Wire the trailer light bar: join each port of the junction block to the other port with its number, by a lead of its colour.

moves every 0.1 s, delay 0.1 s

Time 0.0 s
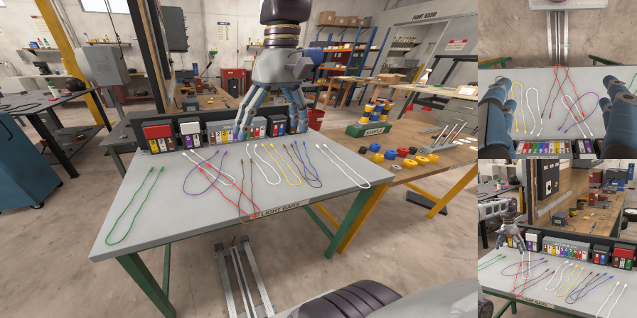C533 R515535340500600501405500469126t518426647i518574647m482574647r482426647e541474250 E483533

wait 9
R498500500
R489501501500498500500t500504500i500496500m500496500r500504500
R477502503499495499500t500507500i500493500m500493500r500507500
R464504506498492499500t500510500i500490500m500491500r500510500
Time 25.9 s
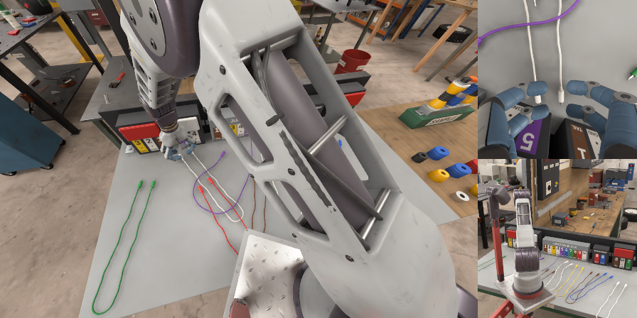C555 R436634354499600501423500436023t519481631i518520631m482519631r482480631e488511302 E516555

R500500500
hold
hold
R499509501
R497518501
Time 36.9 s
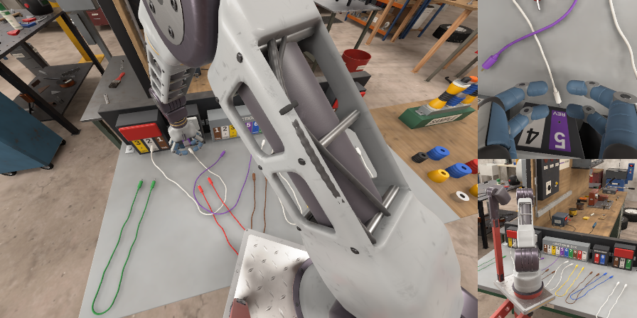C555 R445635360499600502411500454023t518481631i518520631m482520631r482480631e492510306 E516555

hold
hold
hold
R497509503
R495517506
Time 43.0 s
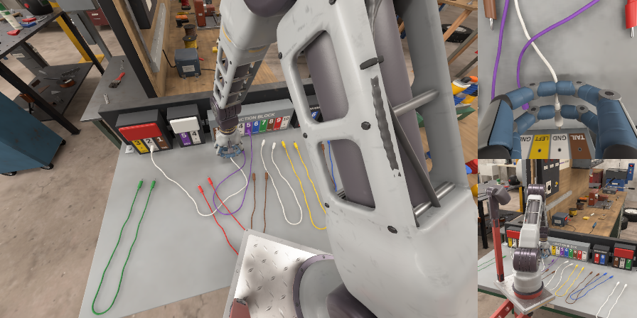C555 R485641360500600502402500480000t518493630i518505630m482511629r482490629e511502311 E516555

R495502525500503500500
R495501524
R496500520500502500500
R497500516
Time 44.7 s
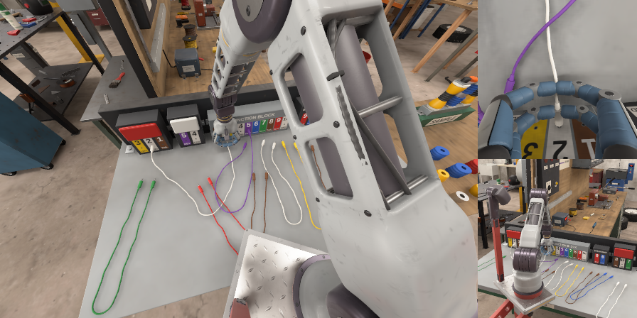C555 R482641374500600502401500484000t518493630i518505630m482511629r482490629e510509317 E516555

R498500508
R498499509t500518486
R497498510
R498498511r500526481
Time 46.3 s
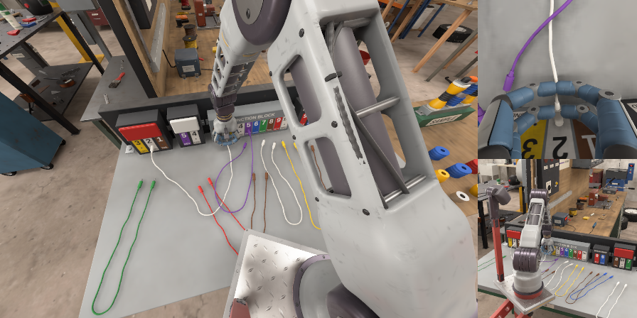C555 R482641376500600503401500484000t518493630i518505630m482511629r482490629e510510317 E516555

hold
R500500500t500517487
R500500501t500511492i500482486m500481488r500519488
R500499501t500498498i500500496m500496497r500504497
R500498500t500488501i500514501m500507501r500492501
R500496500t500487502i500517502m500509502r500491502
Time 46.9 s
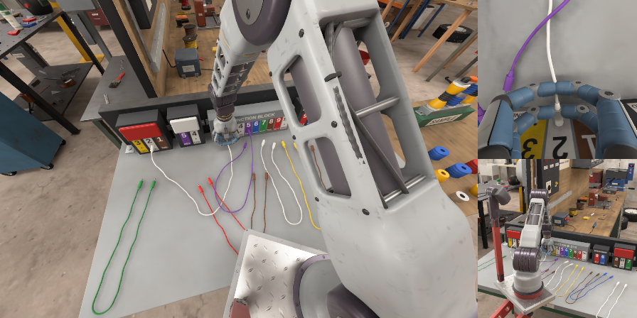C555 R482641376500600503401500484000t518491629i518505629m482512629r482489629e511510317 E516555

R500494499t501489502i500515502m500509501r500491501
R501491497t501496501i500506501m500504501r500495501
R502489496t501500500r500499500
R506486496t500501500i500499500m500499500
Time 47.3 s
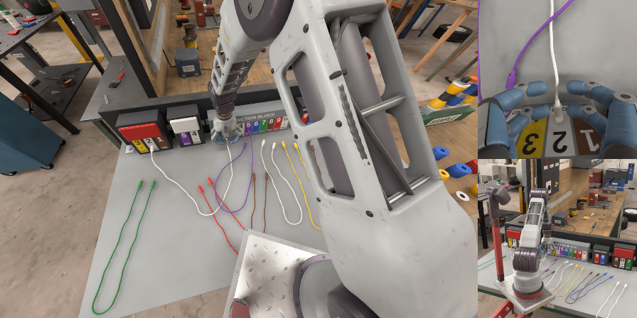C555 R482639376500600503401500484025t519479631i518520631m482520631r482480631e511508316 E516555

R510486496500502500500
R516489495500508500500
R520492495500514500500
R523496496500517500500
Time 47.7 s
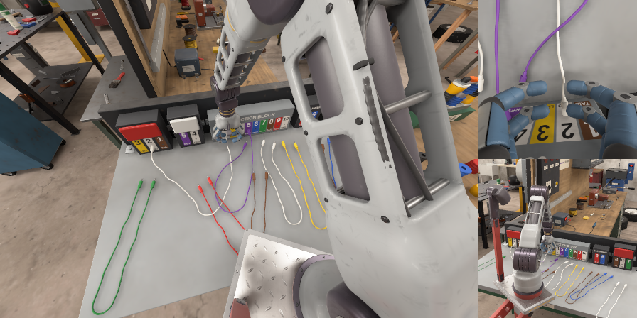C555 R487633374500600503400500491023t519480631i518520631m482519631r482481631e515503313 E516555

R524499497500518500500
R524502498499519500500
R524503499500519500500
R521504498500517500500
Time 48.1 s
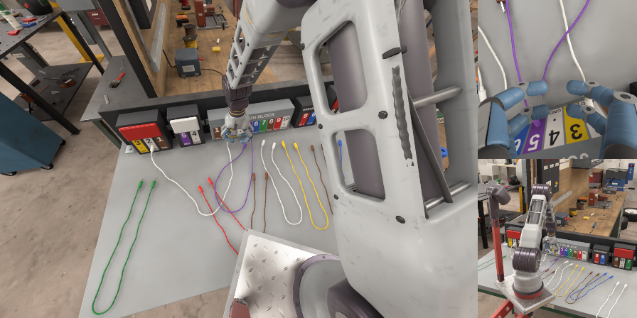C555 R496633373500600503401500513023t519480631i518520631m482519631r482481631e519501313 E516555

R518504498500514500500
R511503500500508500500
hold
R500500500
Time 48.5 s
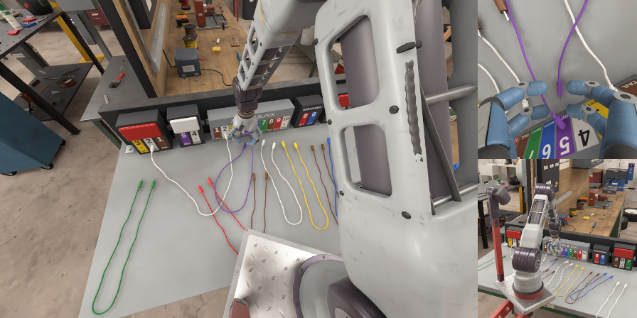C555 R503635372500600503405499532023t519480631i518520631m482519631r482481631e523500314 E516555

hold
hold
R498508498
R495517495500499500500
R494523494
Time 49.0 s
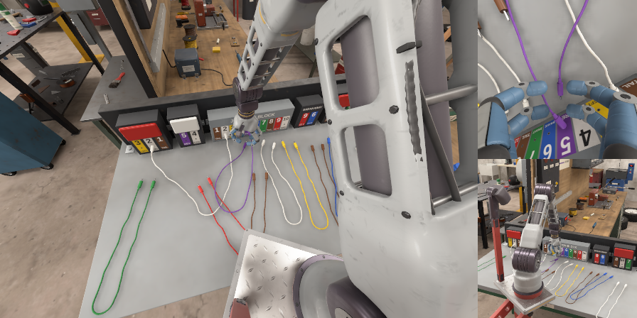C555 R503635372500600503405500532023t519480631i518520631m482519631r482481631e522501314 E516555

R496522495500498500500
R498520497
R499518499
R499515500
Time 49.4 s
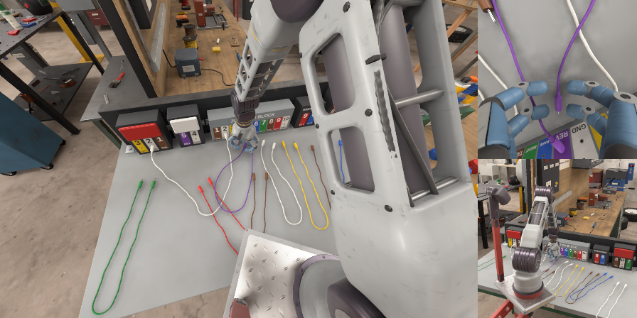C555 R501645370501600502405500530023t519480631i518520631m482519631r482481631e519506318 E516555

R499513500
R500510500
R500507500
R500504500
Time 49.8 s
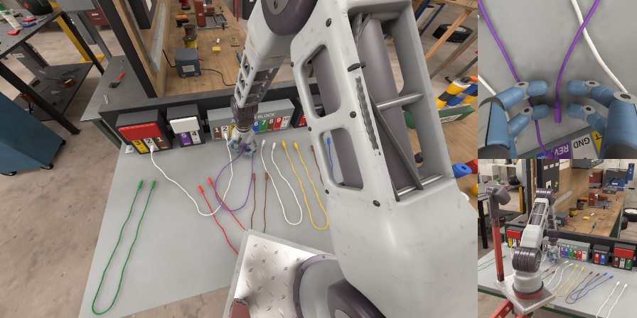C555 R501650370501600502405500530023t519480631i518520631m482519631r482481630e519509320 E516555

hold
hold
hold
R500502500
R500503500r500500501
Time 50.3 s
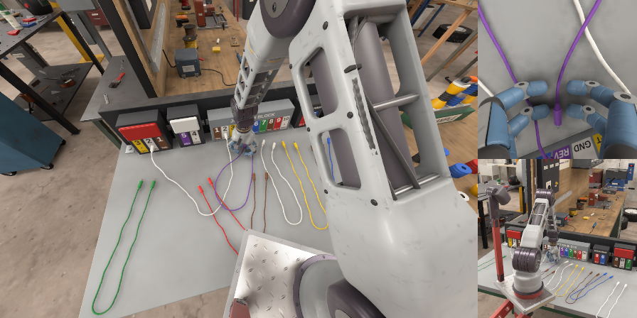C555 R501651370501600503405500530023t519480631i518520631m482519631r482481630e518510321 E516555

hold
Rt500501500
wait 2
Rt500503500i500497500m500496500r500504500
Rt500504500i500495500m500495500r500505500
Rt500504500m500495500r500505500
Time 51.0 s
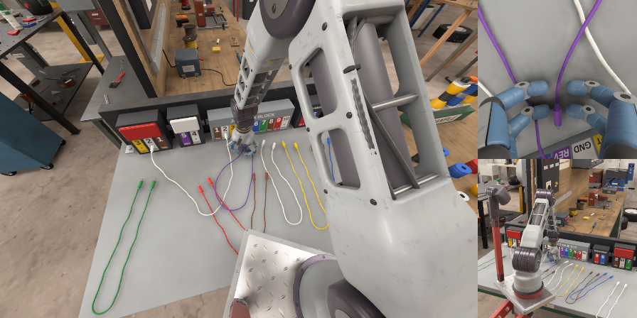C555 R501651370501600502405500530020t519482630i518518630m482518631r482483631e518510321 E516555

R500502500t500503501i500496501m500495500r500505500
Rt500503501i500496501m500495500r500505500
Ri500496500m500495500r500505500
Rt500503500i500495500m500500499r500500499
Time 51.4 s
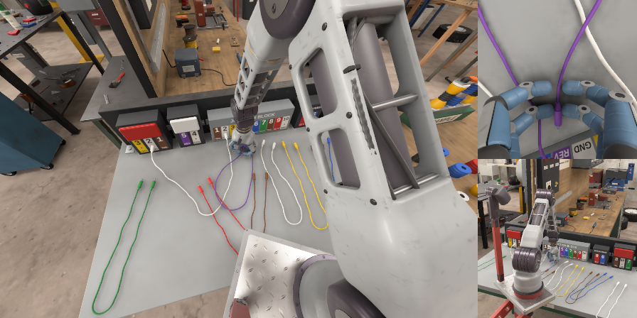C555 R501651370501600502405500530010t519487631i518513630m482513631r482488631e518510321 E516555

Rt500504500i500495500m500501499
Rt500504500i500495500
Rt500504500i500496500
Rt500503500i500496500
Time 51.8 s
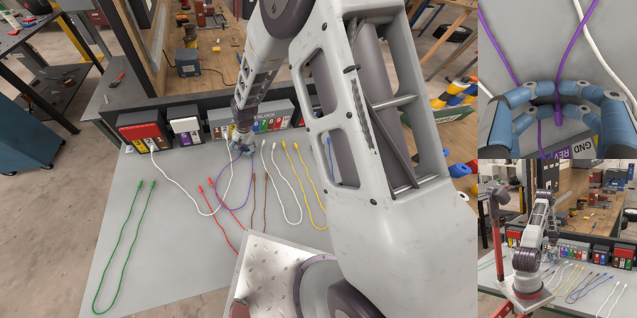C555 R501651370501600502405500530001t519491630i518508630m482514630r482487630e518510321 E516555

Rt500504500i500495500
hold
Rt500499500i500499500m500499500
R501503500t500507495i500488492m500488494r500512494
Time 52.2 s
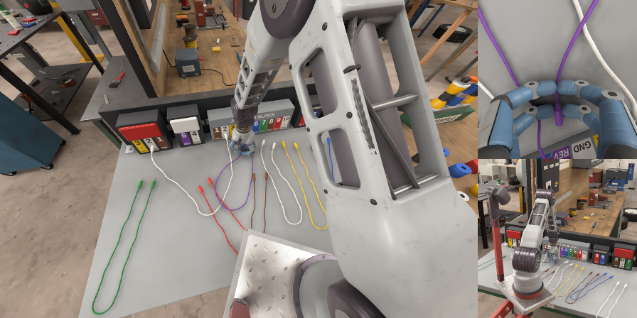C555 R501651370500600502405500530000t519492631i518507631m482514630r482487630e519510321 E516555

Rt500514490i500479484m500478486r500521486
Rt500518486i500473477m500473480r500527480
hold
R500499498t500517487
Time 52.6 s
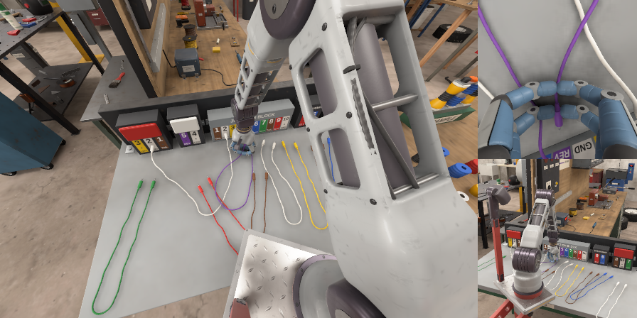C555 R501651370500600502405500530000t519493629i518506629m482510629r482489629e519510321 E516555

R500495494i500474479
R499488490
R497482488500499500500
R495475487499498500500
